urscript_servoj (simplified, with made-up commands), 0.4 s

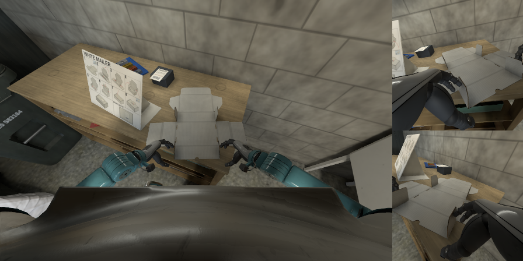R joints -8 47 -37 126 13 -44 66, 301 -135 69, -4 48 -87, 100 2 -3, 73, tips 15 3 124, 30 91 126, 4 91 126. L joints -14 38 -28 126 17 -48 52, 299 128 69, -5 -48 -87, -100 3 4, 73, tips 15 -3 125, 29 -90 126, 4 -91 126. Torso joints 450. Base. Head 0 60. Camera 96 0 640, 51 0 -86, 0 -100 0
right: servoj([-0.1447, 0.8122, -0.6457, 2.2010, 0.2194, -0.7648, 1.1435])
right: rq_move(62)
right: set_thumb([0.015, 0.003, 0.124])
right: set_index([0.030, 0.091, 0.126])
right: set_middle([0.004, 0.091, 0.126])
left: servoj([-0.2509, 0.6604, -0.4882, 2.2051, 0.2977, -0.8311, 0.9152])
left: rq_move(62)
left: set_thumb([0.015, -0.003, 0.125])
left: set_index([0.029, -0.090, 0.126])
left: set_middle([0.004, -0.091, 0.126])
set_torso([0.450])
set_base([0.000, 0.000, 0.0000])
set_head([0.0018, 1.0402])

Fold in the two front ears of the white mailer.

right: servoj([-0.1038, 0.6368, -0.7198, 2.1041, 0.1403, -0.8062, 1.1136])
right: set_index([0.024, 0.090, 0.126])
left: servoj([-0.2067, 0.5012, -0.5753, 2.1005, 0.1964, -0.8392, 0.8959])
left: rq_move(63)
left: set_index([0.024, -0.090, 0.126])
left: set_middle([0.004, -0.091, 0.125])
set_base([0.000, 0.000, -0.0001])
